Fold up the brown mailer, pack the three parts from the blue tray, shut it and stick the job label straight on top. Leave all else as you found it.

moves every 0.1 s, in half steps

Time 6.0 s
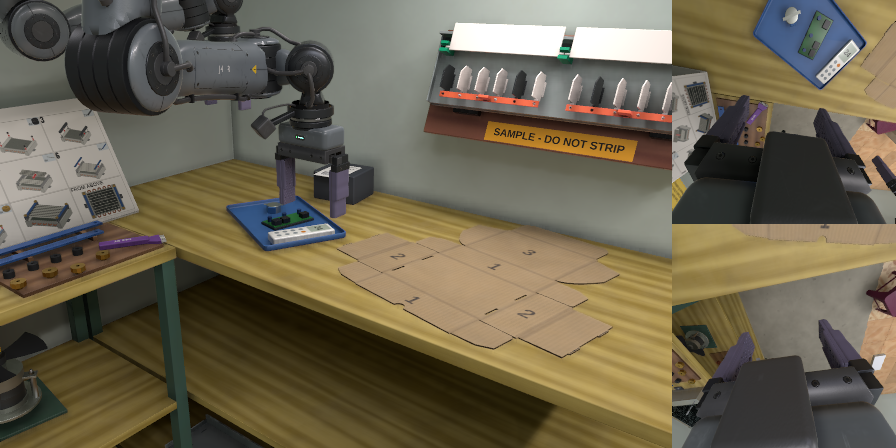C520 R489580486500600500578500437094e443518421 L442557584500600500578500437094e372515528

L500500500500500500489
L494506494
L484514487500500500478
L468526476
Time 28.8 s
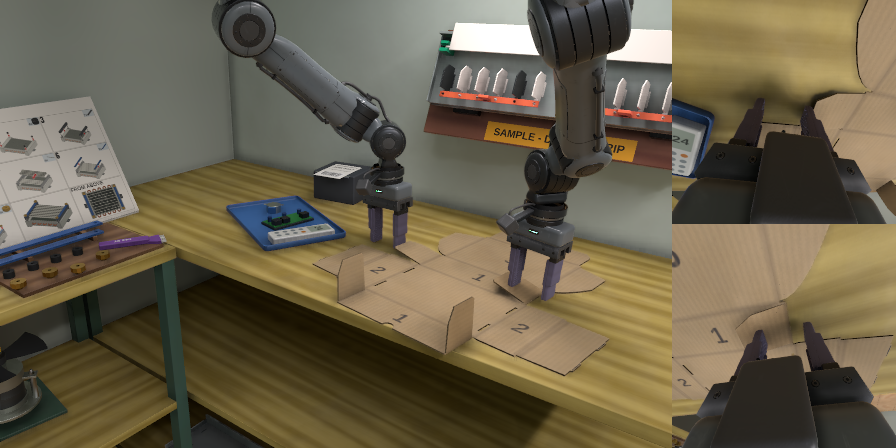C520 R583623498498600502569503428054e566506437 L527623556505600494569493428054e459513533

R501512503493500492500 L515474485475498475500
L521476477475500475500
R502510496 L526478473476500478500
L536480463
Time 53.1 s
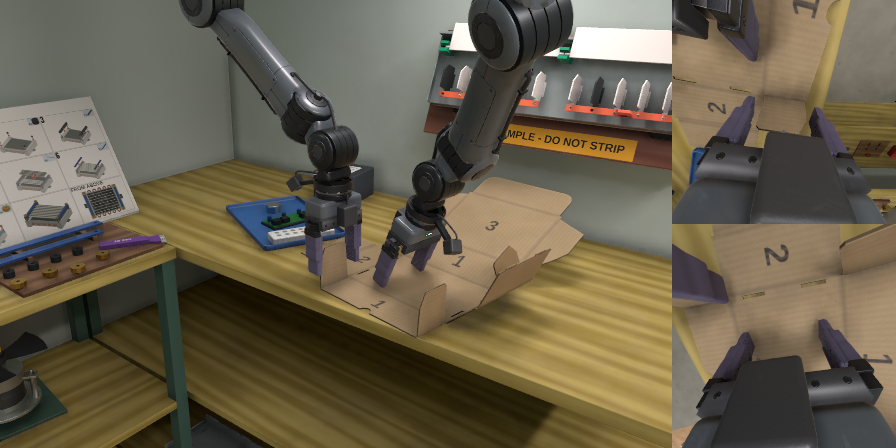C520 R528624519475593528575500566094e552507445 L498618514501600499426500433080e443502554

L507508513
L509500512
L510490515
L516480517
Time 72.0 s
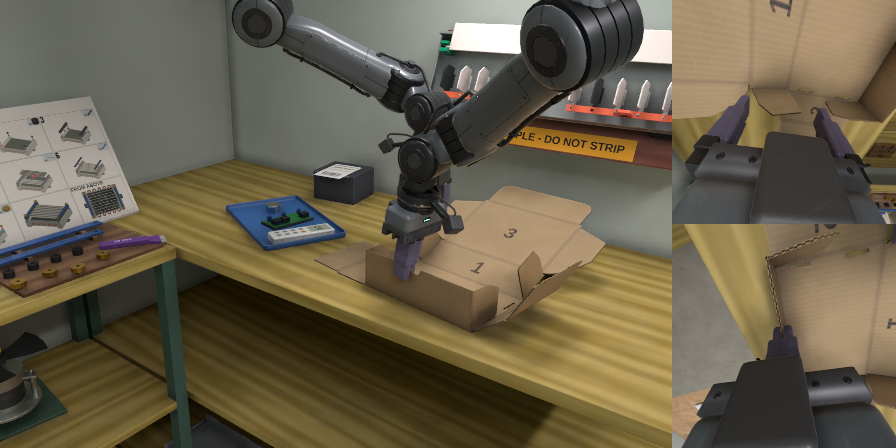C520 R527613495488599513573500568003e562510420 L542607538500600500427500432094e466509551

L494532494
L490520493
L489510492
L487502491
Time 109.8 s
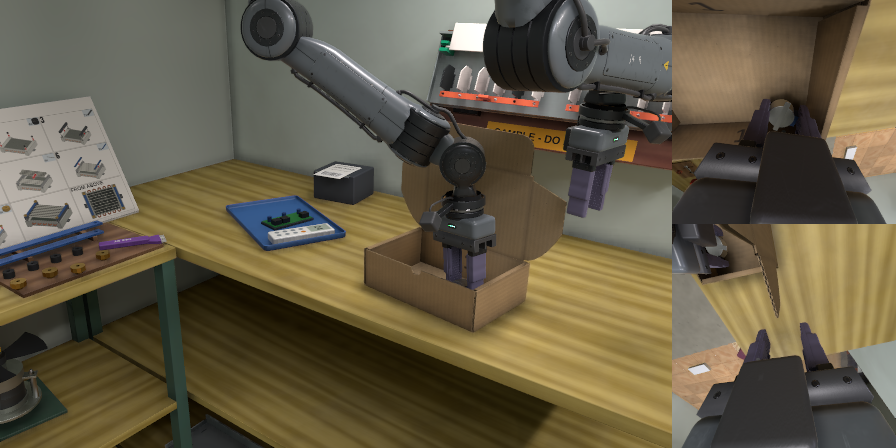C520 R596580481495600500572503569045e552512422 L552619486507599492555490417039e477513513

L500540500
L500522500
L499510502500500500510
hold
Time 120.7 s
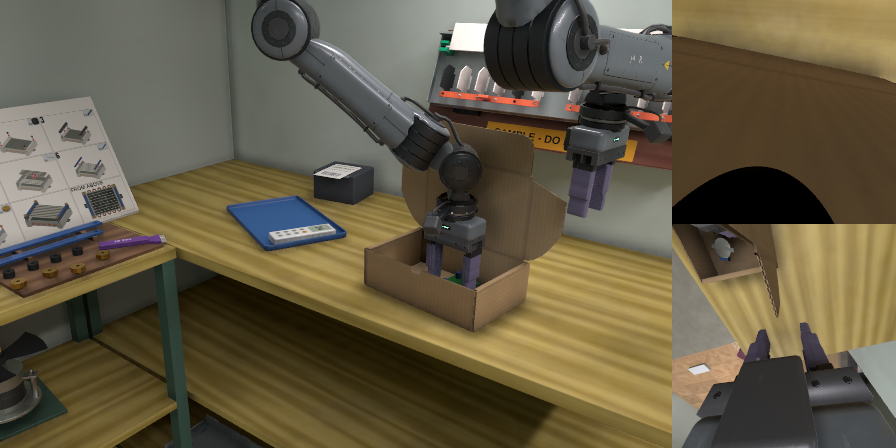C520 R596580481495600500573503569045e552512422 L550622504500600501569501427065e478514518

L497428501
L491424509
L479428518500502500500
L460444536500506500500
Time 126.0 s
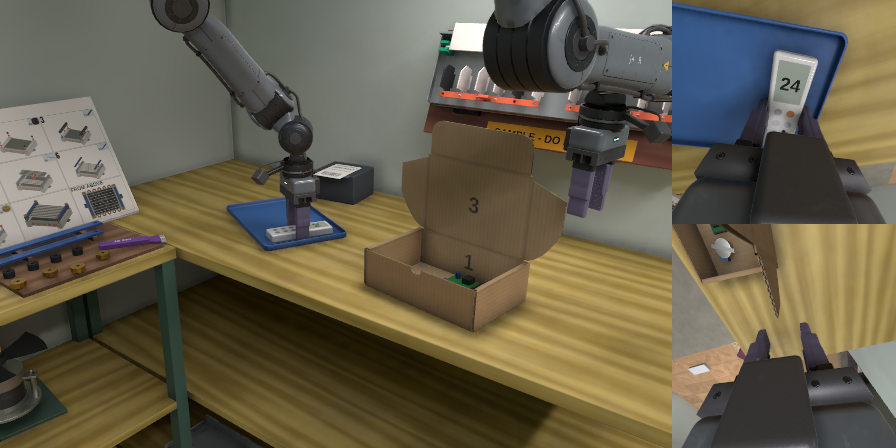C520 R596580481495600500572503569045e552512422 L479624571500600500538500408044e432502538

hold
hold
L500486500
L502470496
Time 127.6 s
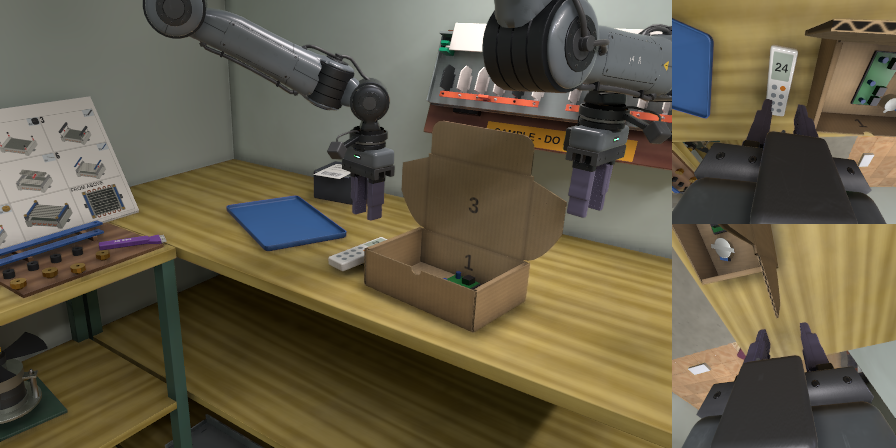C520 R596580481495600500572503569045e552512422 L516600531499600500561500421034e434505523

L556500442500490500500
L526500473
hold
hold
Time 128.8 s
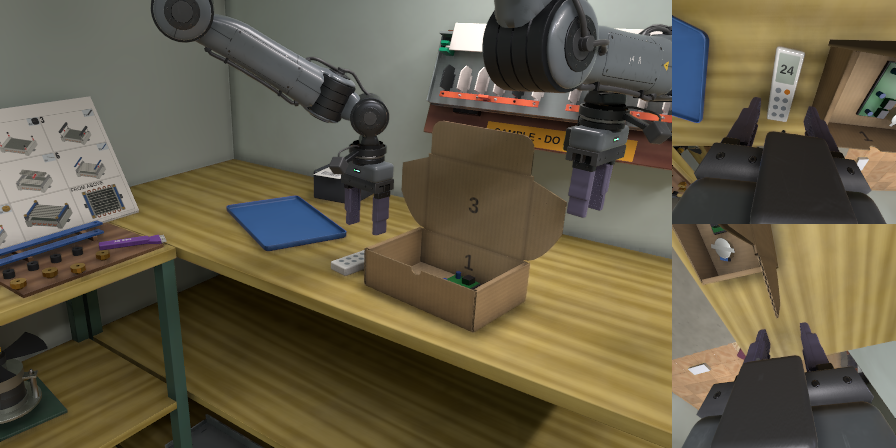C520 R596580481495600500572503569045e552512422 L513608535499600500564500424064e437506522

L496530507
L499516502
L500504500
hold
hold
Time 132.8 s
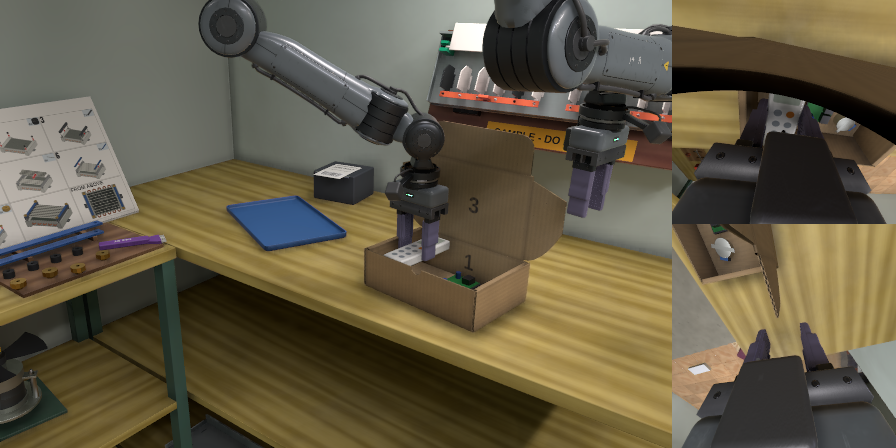C520 R596580481495600500573503569045e552512422 L536614515500600500569500427044e457513522

L503560504
L502546501
L502532501
L502516501
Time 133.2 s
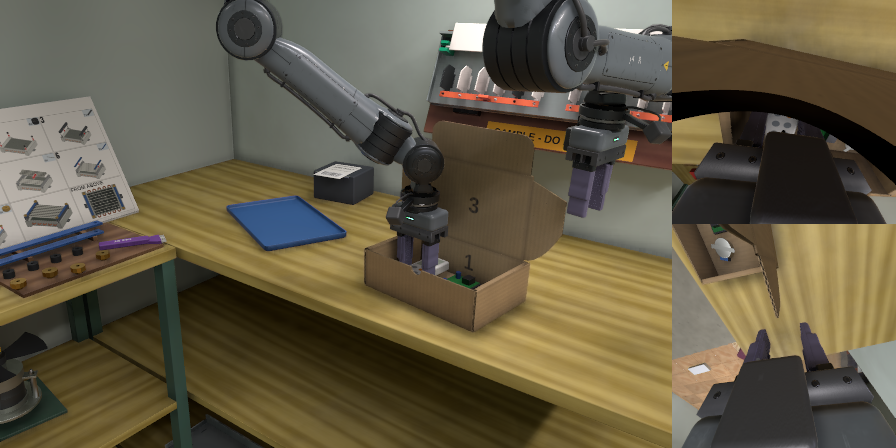C520 R596580481495600500572503569045e552512422 L536624515500600500569500428044e464514521

L500506500500500500510
L499502502
hold
hold
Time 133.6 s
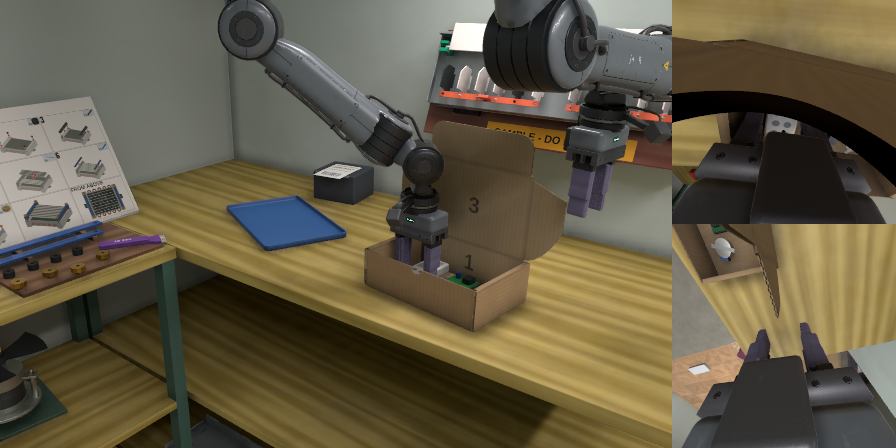C520 R596580481495600500572503569045e552512422 L536624515500600500569500428054e465514521

hold
hold
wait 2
L500484500
L500466500
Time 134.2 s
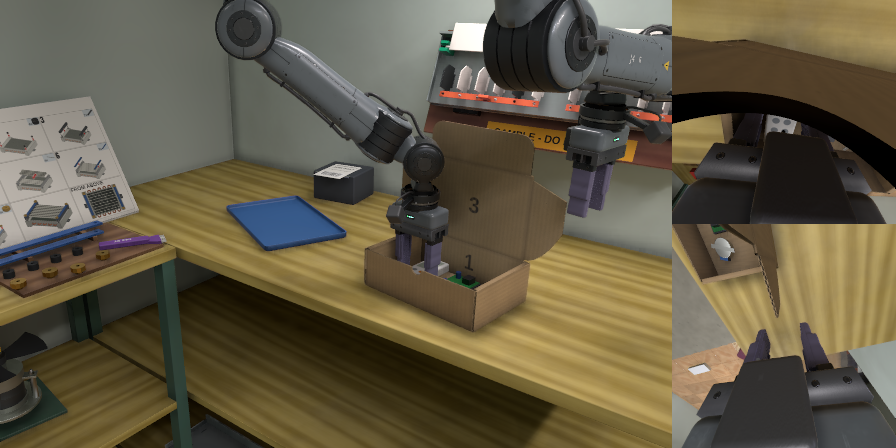C520 R596580481495600500572503569045e552512422 L536621515500600500569500428054e464514521

L498444499
L500428500500502500500
L494426506499506502500
L489432512501510503496
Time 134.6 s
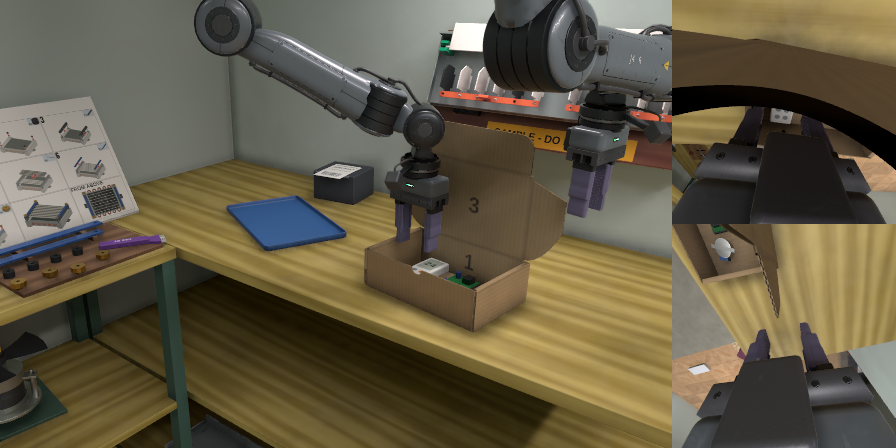C520 R596580481495600500572503569045e552512422 L535606516500600499567500426054e455512522

L479446523502520505500
L470460531501528507494
L465468540502532508500
L463470539502534510500
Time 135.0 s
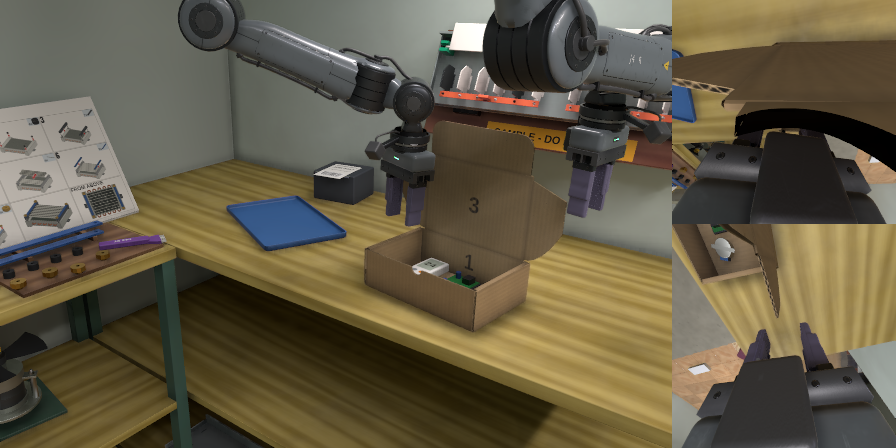C520 R596580481495600500572503569045e552512422 L529597523494600502549504413048e448510526

L463470539500536509500
L463472539500536509497
L465472540502534508500
L468472539501534507500
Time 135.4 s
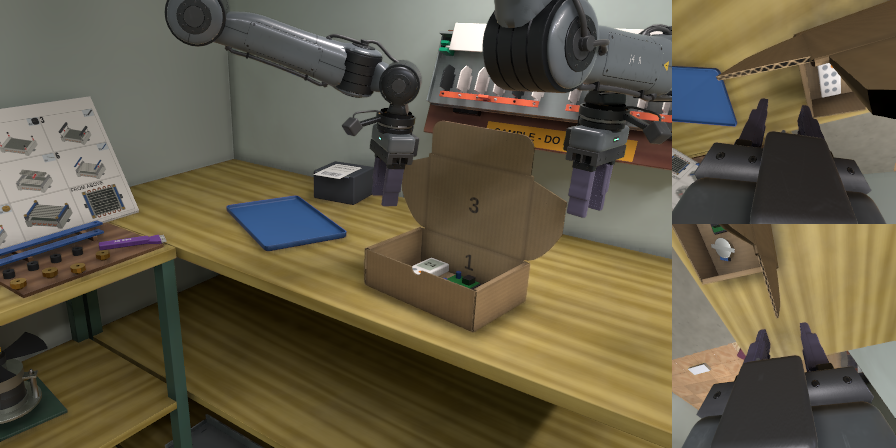C520 R596580481495600500572503569045e552512422 L521591532489599505524507403045e442508528

L475474539499534506500
L480478537496534503500
L488482539493534501500
L492484536492534498500
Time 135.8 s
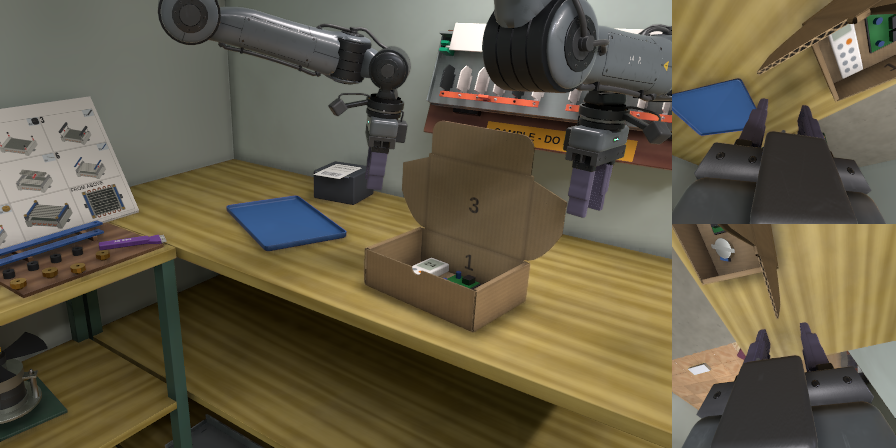C520 R596580481495600500572503569045e552512422 L517586541489599503497503400045e439507523

L494482536492534498500
L494482537492534498500
L494484536492534498500
L498486533492536498500
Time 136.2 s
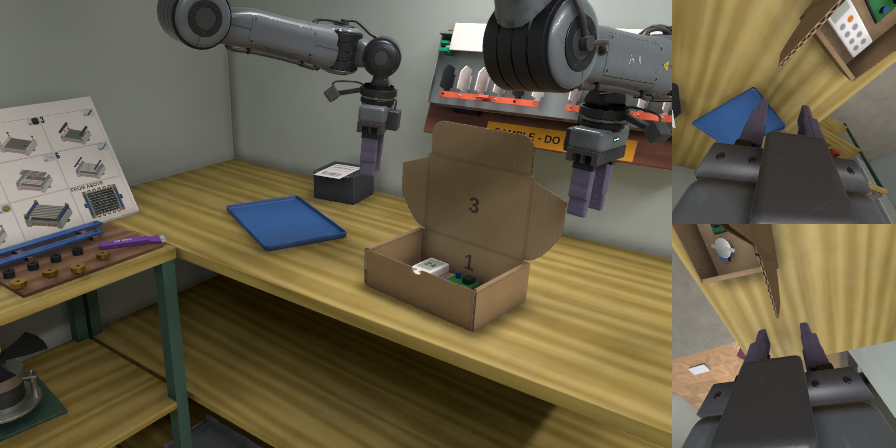C520 R596580481495600500572503569045e552512422 L516582548491600500474498403045e443508513

L508488527493536496500
L518492517494534494500
L526494511497534494500
L531496510498534492500
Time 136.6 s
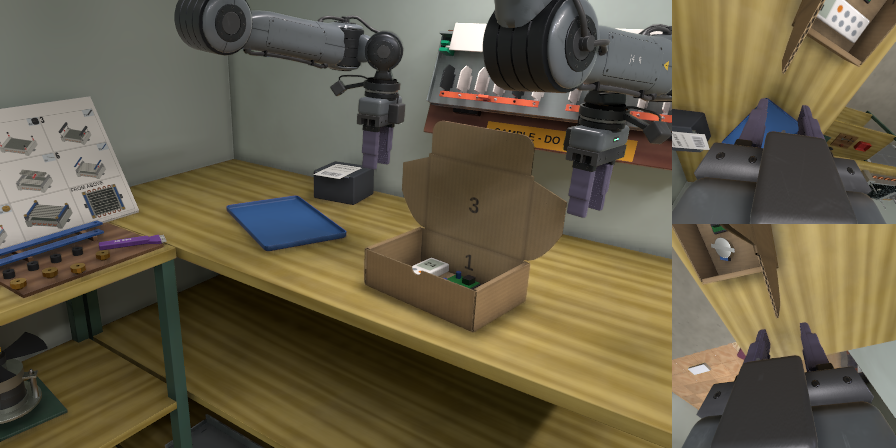C520 R596580481495600500572503569045e552512422 L520580552495600497446495416045e451510509

L531496510495534493500
L529496509495532493500
L525498504497524494500
L514498503499516497500
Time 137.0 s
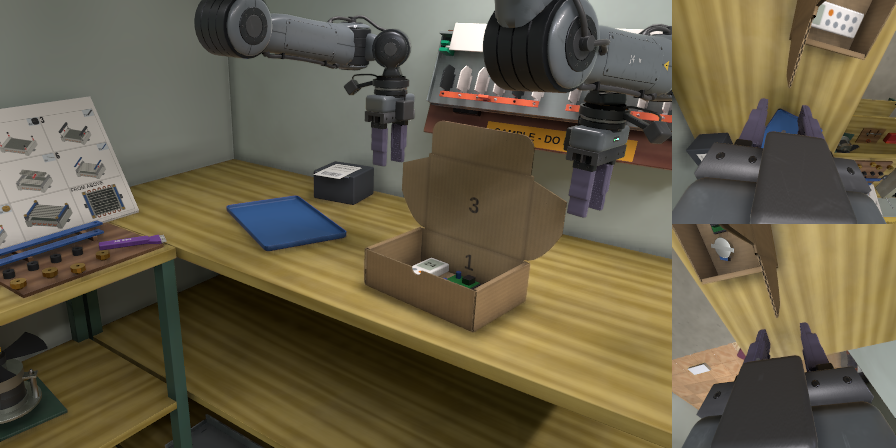C520 R596580481495600500573503569045e552512422 L525580554499600495430496429045e459512508

hold
L502500501
hold
hold
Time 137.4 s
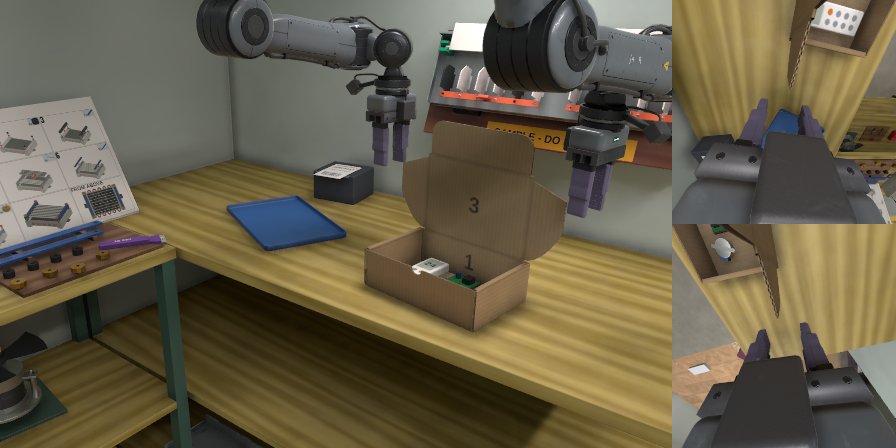C520 R596580481495600500572503569045e552512422 L526580554499600495428496431045e460512509

R495500504 L506500494501500498500
R487500511e486504501 L511500488
R476500519501500498500e474504502 L519500481
R472500526e474506502 L526500473501502498500
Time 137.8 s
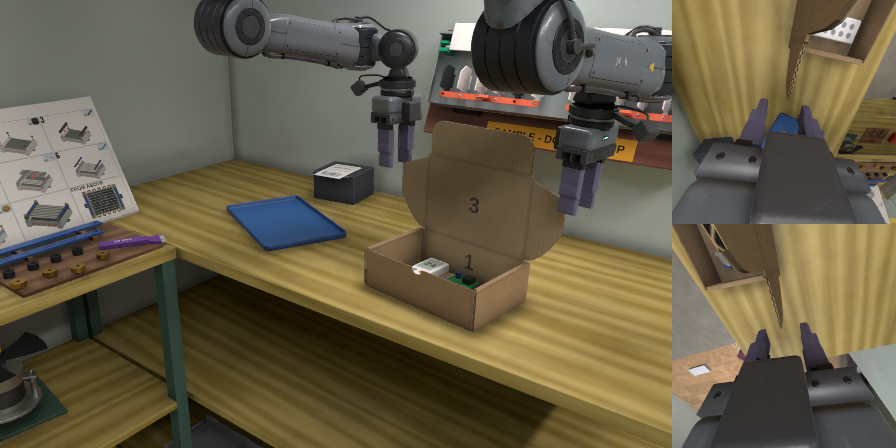C520 R592580484496600501573502569045e549513422 L529580551500600496427497431045e459512510

R473500529e477504506 L531498467
R474500527e479502505 L528498469
R483498518e486502501 L524500477
R491500509e491500500 L515500485
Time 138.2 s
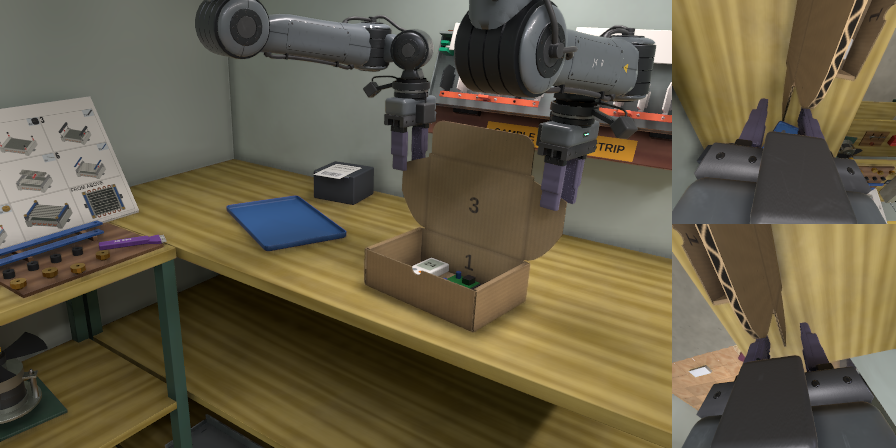C520 R588580489496600501573502569045e545513423 L535580545501600496427498432045e458512513

L506500492
hold
hold
R500500500502500501460 L500500500500500500460
R500500500500500500460 L500500500500500500460
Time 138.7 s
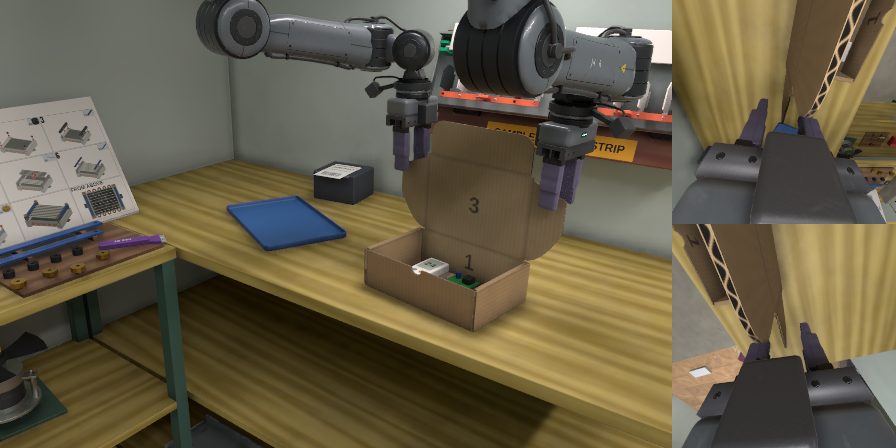C520 R587580489496600501573502569045e544513423 L535580544501600496427498432045e458512514

R500500500500500500460 L500500500500500500460
hold
R500500500500500500467 L500500500500500500460
L500500500500500500472
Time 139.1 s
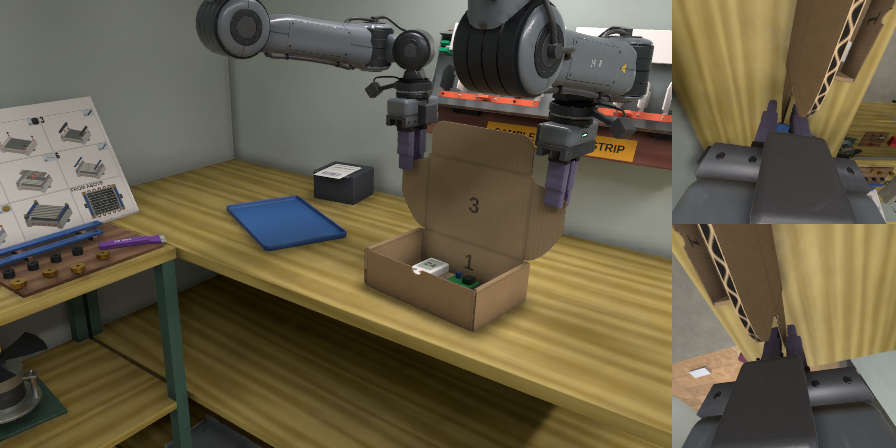C520 R587580489496600501573502569011e544513423 L535580544501600496427498432021e458512514

hold
hold
hold
hold
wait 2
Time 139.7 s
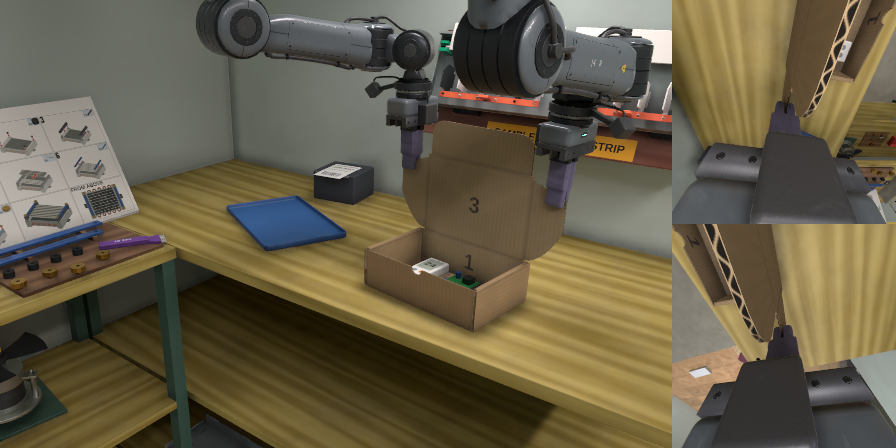C520 R587580489496600501573502569002e545513423 L535580544501600496427498432002e458512514

R498498499500508500500 L499500497500492500500
R496498495501514498500 L497500494501486498500
R489500494503522499500 L492500489501478498500
R486500492503532499500 L491500488501470498500
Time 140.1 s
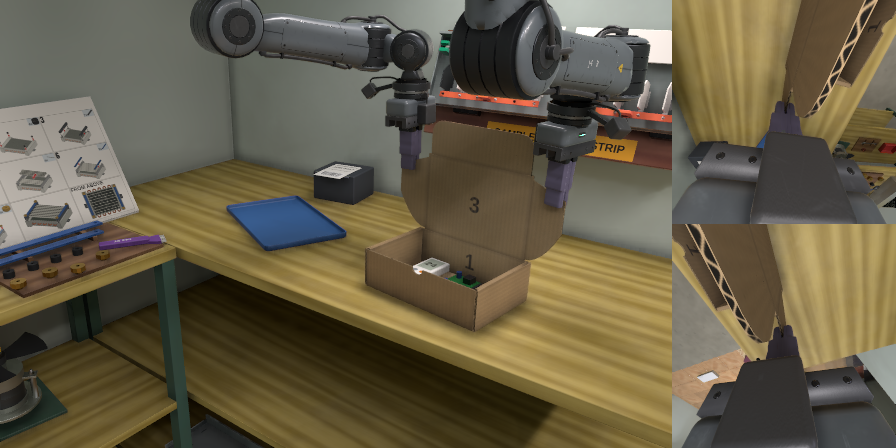C520 R586580489497600502579501561002e543514421 L535579543502600497435499424002e455512514

R484500491504536497500 L491502486500464496500
R484500491505536498500 L491502484500464496500
R484502491504536500500 L492502485500464496500
R485500494504536500500 L492502485500464496500
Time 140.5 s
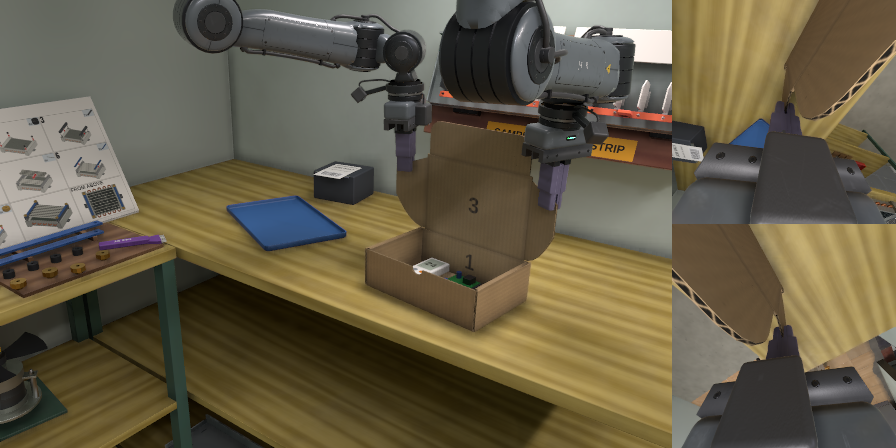C520 R583580486500600505593498537002e539514413 L532580540505600499457502410002e447510518

R484502496504536500500 L495502484500464496500
R484502496507536499500 L495502484500464496500
R481502497507536499500 L495502484499464493500
R481500497506536501500 L495502484499464493500
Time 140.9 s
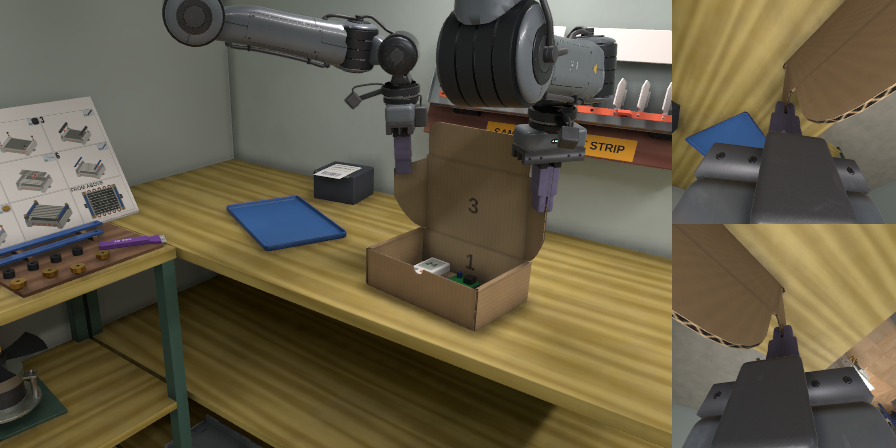C520 R579580485504600508599496510002e537513406 L531580537508600503484504401002e440507523

R483500498506536501500 L498500483498464495500
R485502499506536501500 L498502483498464495500
R484502500506536501500 L501502482499464493500
R483502502507536499500 L500502484499464493500
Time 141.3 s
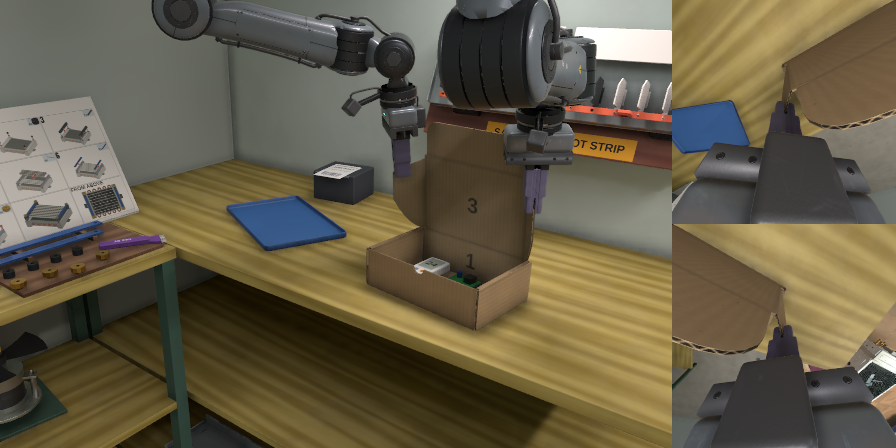C520 R576580485507599510598495482002e536513400 L530580533511599506512504401002e436505529

R484502500507536499500 L502502483499464493500
R484502500506536501500 L502502483499464493500
R485502503506534501500 L501502485499466493500
R485502503507534499500 L502504483499466493500e505498530
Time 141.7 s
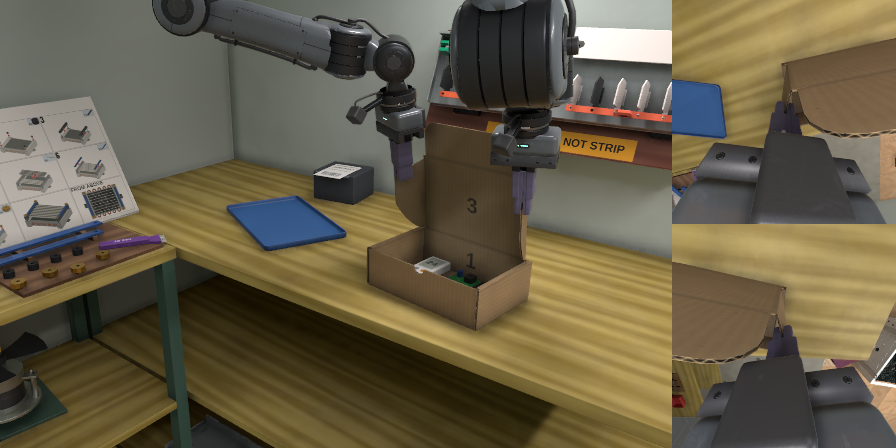C520 R572581485510599512590496456002e537511395 L530581530513599509539504408002e436504536

R485502503507536499500 L504504484499464493500
R486502506509536500500 L504504484500464491500
R486504506510532498500 L502504483501468489500
R483506502512528495500 L501506482502472488500
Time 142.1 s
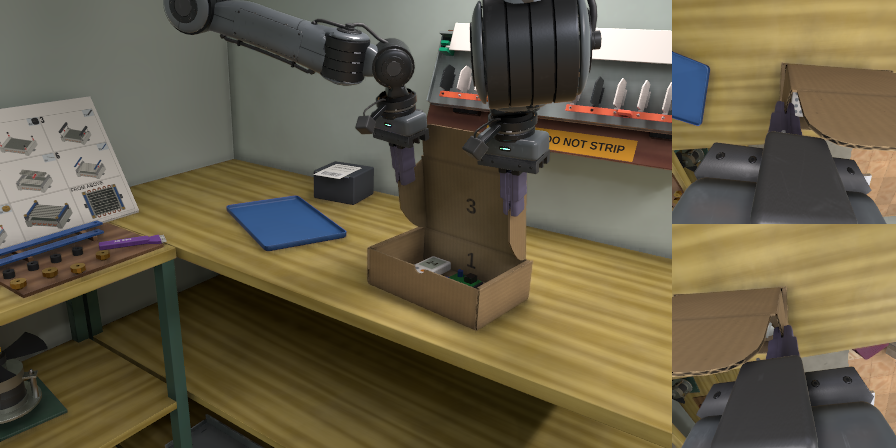C520 R569582486516598515575498434002e541510391 L531581526516598514562501422002e440504544

R480510496516522491500 L496512478509478484500
R479516489520512484500 L488518475516486479500
R477522483523504478500 L483522477519496476500
R475526480524500477500 L479526480522500476500
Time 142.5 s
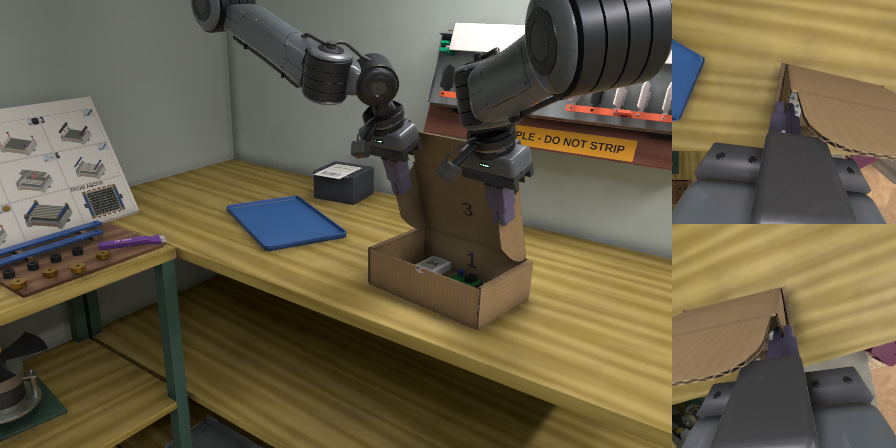C520 R565585484529592527566501425002e553506385 L529585522529592527571498430002e449505553

R476528481525500475500 L477528479525500475500
R481528481526500473500 L481530481526500473500e497518435
R484530483526500473500 L484530483526500473500e480514419
R485532485525500475500 L484532483525500475500e476512410
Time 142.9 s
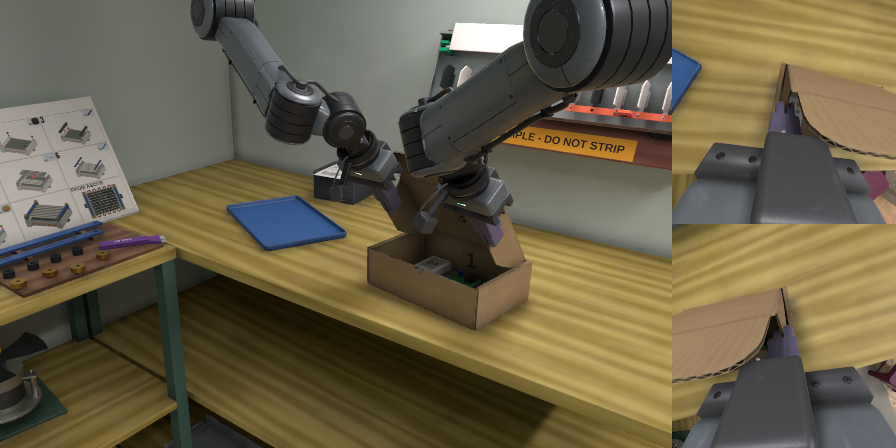C520 R561591480547577544567502425002e551506384 L525591518547577543570498429002e449509540

R485532485525500475500 L485534485525498475500e482508406
R486534488523500474500 L488534489523498474500e496506402
R490534490524502477500 L489536492523498474500e515504401
R492534494523502478500 L490534493524500477500e534504398
